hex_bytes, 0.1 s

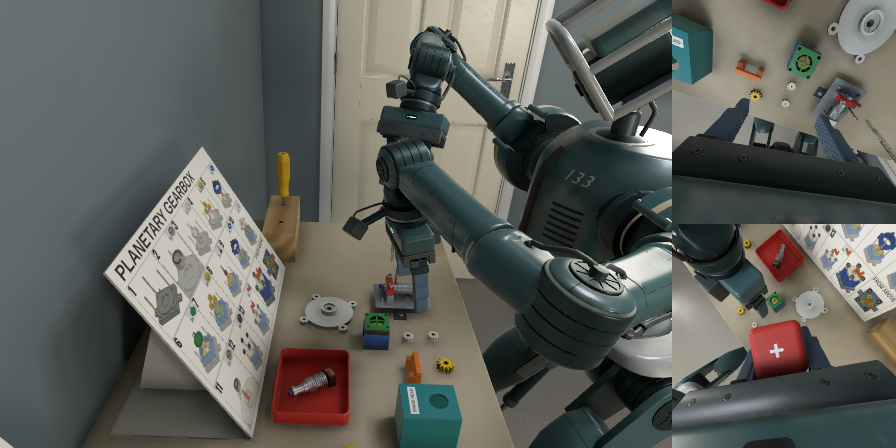R 118 329 781, -23 86 -45, -89 0 45, 42. L 135 449 646, 16 99 2, -15 0 99, 88. Base. Camera 576, 2 47 88, 100 -3 0

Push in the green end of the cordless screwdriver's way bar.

7E1808838800800800B5880B79684A807868887342800800800
